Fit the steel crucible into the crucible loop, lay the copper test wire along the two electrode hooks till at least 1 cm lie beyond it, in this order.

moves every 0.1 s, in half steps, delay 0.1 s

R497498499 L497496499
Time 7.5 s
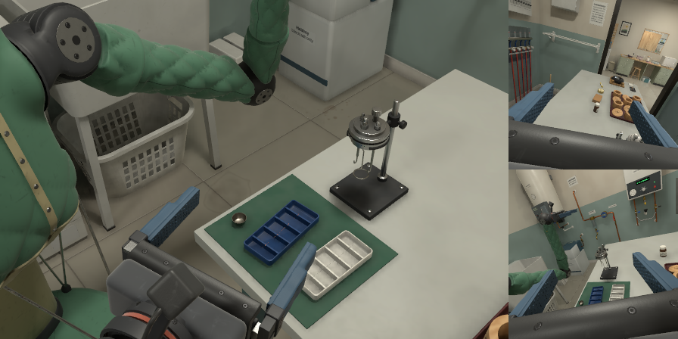C544 R496594331549507587586510450110e404694256 L552578476576507435435501424110e495695538

R496498502
R497496508
R498496519499496498500e509492500
R500496531496494497500e512486496
R502494544496494497500e516480496
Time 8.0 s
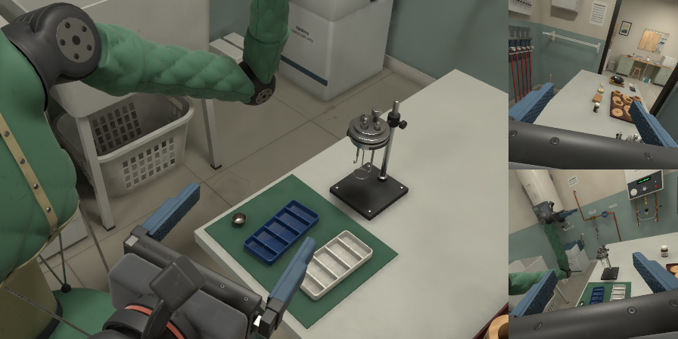C544 R497594333548507587587510451110e405693256 L552578476576507435435501424110e495695538

R502494557495492496500e521474496
R503498568494490496500e523466493
R501502576494488496500e525464492
R500504583491486496500e529456490
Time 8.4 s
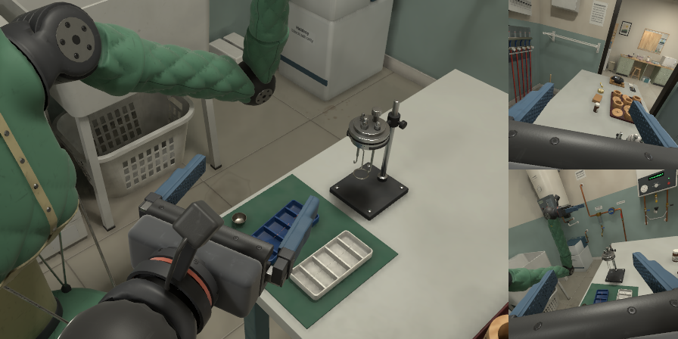C544 R498594345543510590590506456110e409687254 L552578476576507435435501424110e495695538

R497510591491486496500e528450488
R496516597491486496500e529444490
R492524598490486498500e528444488
R490532599490486498500e531434491
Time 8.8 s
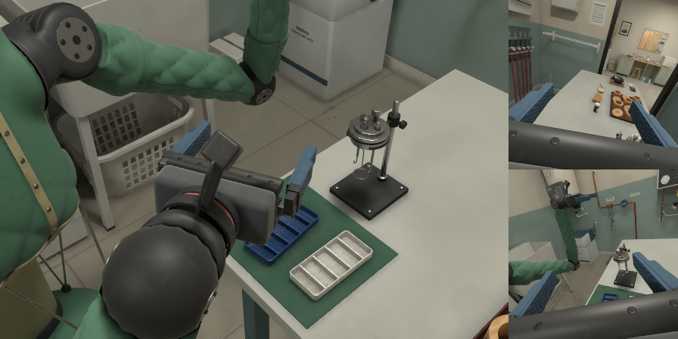C544 R498597367533515593594500467110e416672251 L552578476576507435435501424110e495695538

R489540596490486498500e526434489
R488548590488488499500e524432490
R486554582488488499500e522430491
R483562572487490500500e520430490
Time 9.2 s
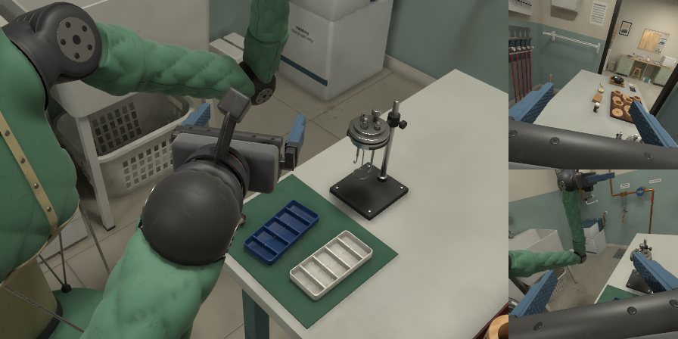C544 R497607388524523594597498476110e421657248 L552578476576507435435501424110e495695538

R483566563487492502500e515430490
R484570553488494504500e515428494
R485572541488494504500e510432493
R485576532488496504500e508432494
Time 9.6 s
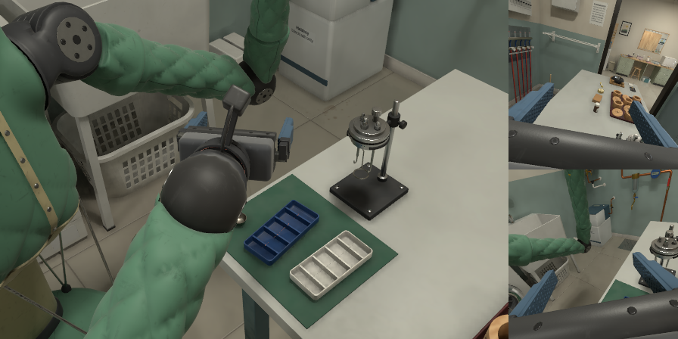C544 R494620400518530594598497482110e423645246 L552578476576507435435501424110e495694538

R486572521488498504500e504436494
R486572512488500504500e502438495
R487566505490500503500e500444496
R490566498490500503500e502450499 Le502506499
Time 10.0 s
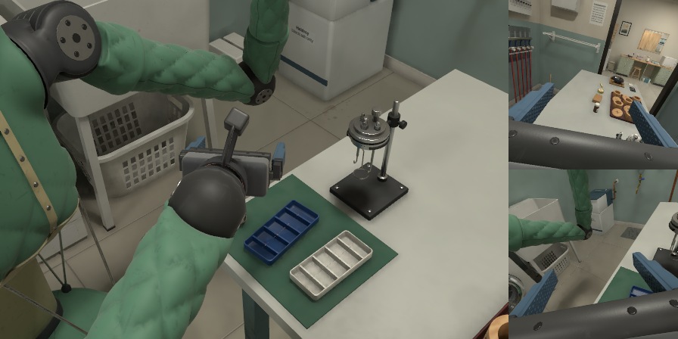C544 R491639405516538591599499484110e423627245 L552578476576507435435501424110e494695537

R492554493490502503500e499450498
R493552490490502503500e500462500 Le501506502
R494538488494502501500e497466499
R492532488494502501500e501472502 L493494499
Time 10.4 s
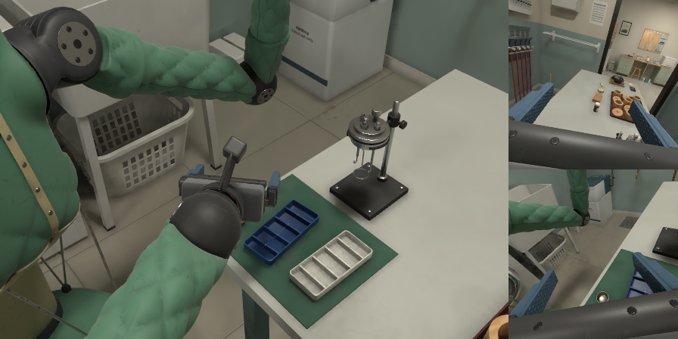C544 R491650404516544588599500483110e422616244 L552578476576507435435500424110e495694538

R492530488e501486502
R496516493496502500500e504488503
R497512495e504498503
R496504497
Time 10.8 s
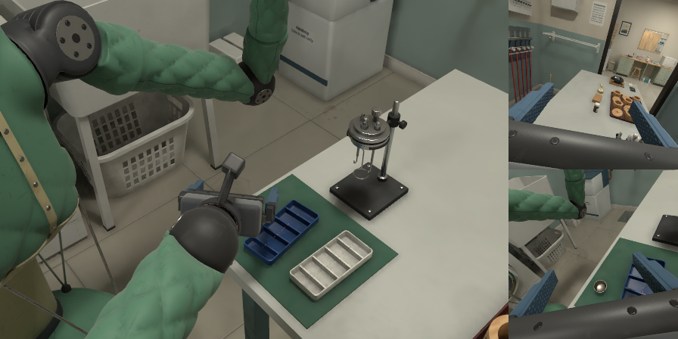C544 R490656402517547587598500481110e422611244 L552578476576507435435501424110e494695538

hold
hold
hold
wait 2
R496494500
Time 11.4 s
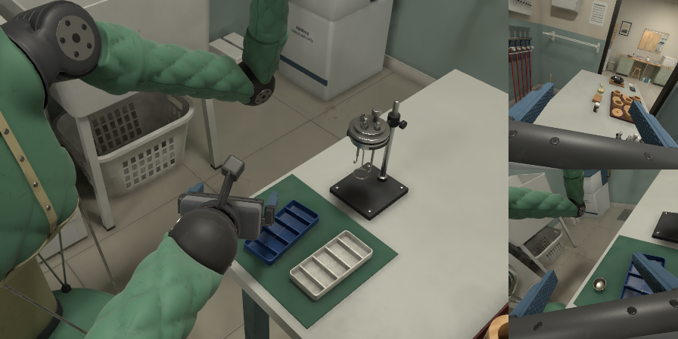C544 R490657401517547587598500481110e422611244 L552578476576507435435501424110e494695538

hold
hold
hold
R496508502500500500460
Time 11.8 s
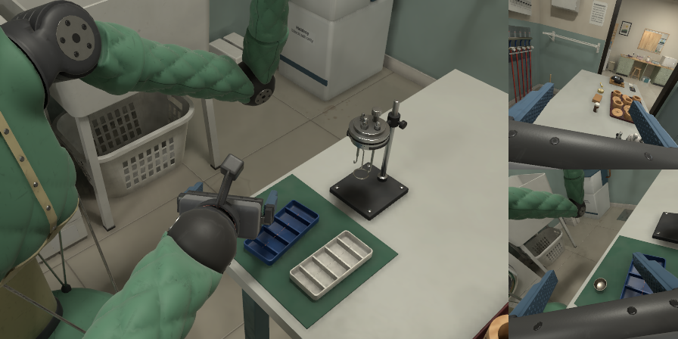C544 R489656401517547587598500481110e422611244 L552578476576507435435501424110e494695538

R497518504500500500460
R498526505500502500460
R499530507500502500460
R499534507500500500460
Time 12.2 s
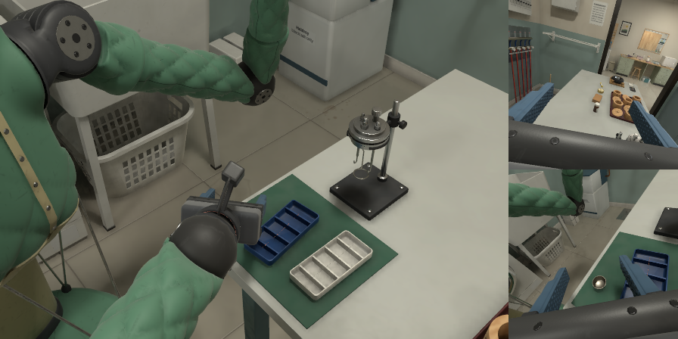C544 R490662403517547586598500480055e423612245 L552578476576507435435501424110e494695538

R499534507500500500477
R499532507
R498526505
R497520504
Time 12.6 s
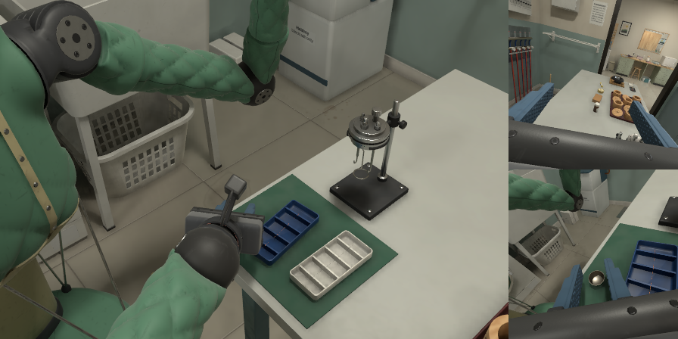C544 R490669404517547587598500481032e425615246 L552578476576507435435501424110e494695538

R496516502
R497508499
hold
hold
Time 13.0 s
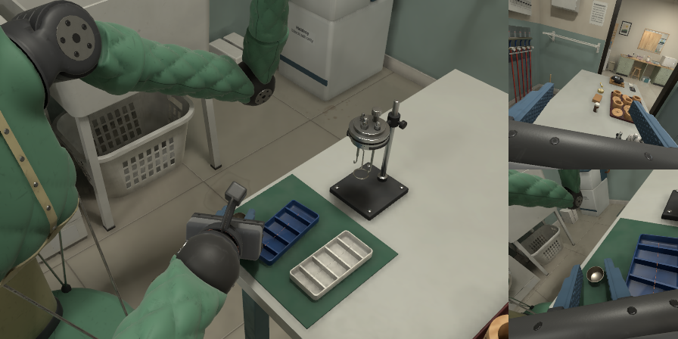C544 R490672404517547587598500480032e426617247 L552578476576507435435501424110e494695538

hold
R497498499500500500497
R497498499502500499496
hold
R498496501500500500497
hold
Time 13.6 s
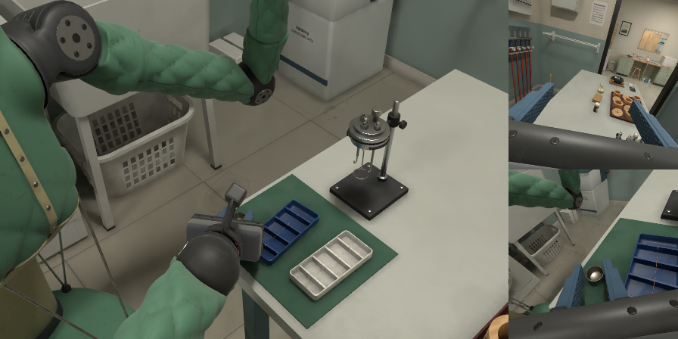C544 R490672404517547587598500480028e426618246 L552578476576507435435501424110e494695538

R496498502500500500497
hold
R497498499
R497492499
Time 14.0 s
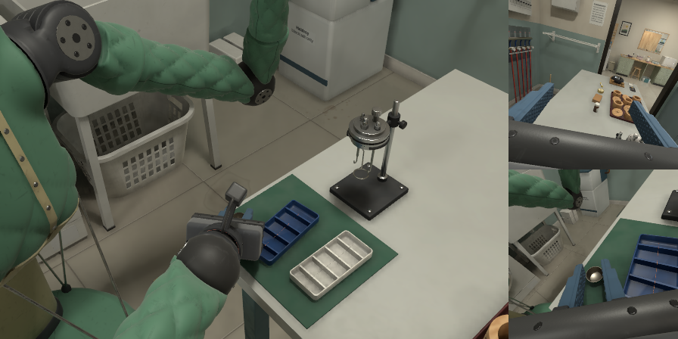C544 R490672404517547587598500480024e426618247 L552578476576507435435501424110e494695538

R497482499
R500462500
R506442499499498498500e501488502
R527440500499492498500e509524504 Le498504496
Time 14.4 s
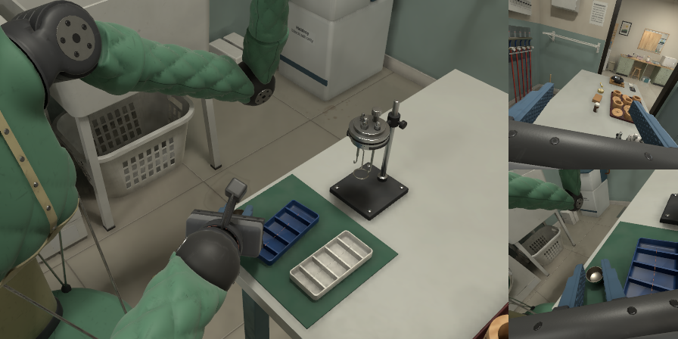C544 R490666404517547587598500481024e426615246 L552578476576507435435501424110e494695538

R557456498500482500500e526576516
R583476495501476502500e543602532 Le499506498
R596484494503472501500e556596548
R598488494502472499500
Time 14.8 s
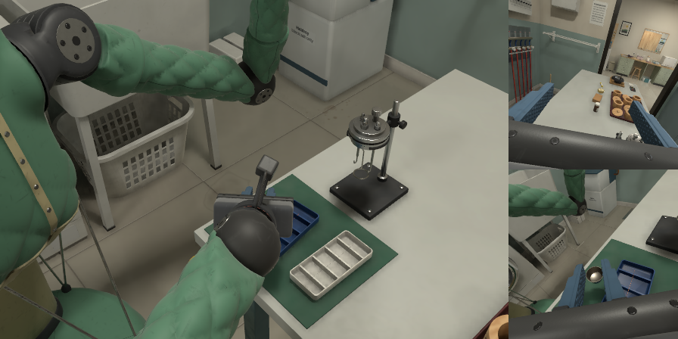C544 R505658404505547588600501494024e433630252 L552578476576507435435500424110e494694538

R597494495502472499500
R597488495501472497500
R600490494499472498500
R598492494500472500500e577510589
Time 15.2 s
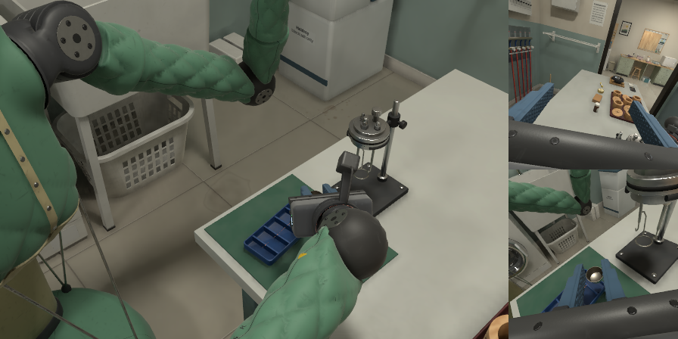C544 R526657402486546587599500516024e447639266 L552578476576507435435501424110e494695538

R597492495500474500500
R577492505499476498500
R549496524499478498500
R523496536499482498500
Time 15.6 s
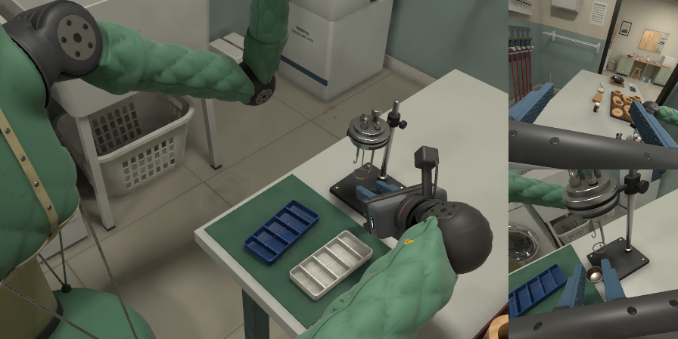C544 R545656402469546583593500536024e461639284 L552578476576507435435501424110e494694538

R503498532497488499500
R495498521
hold
hold
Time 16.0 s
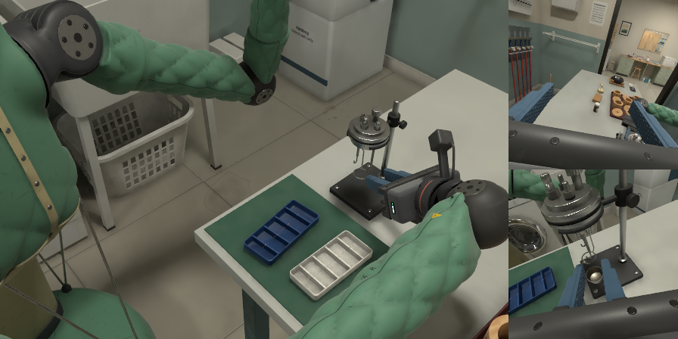C544 R547656408462547580591500542024e465638290 L552578476576507435435501424110e494694538

hold
hold
R495496507496498497500
R491496514494498496500
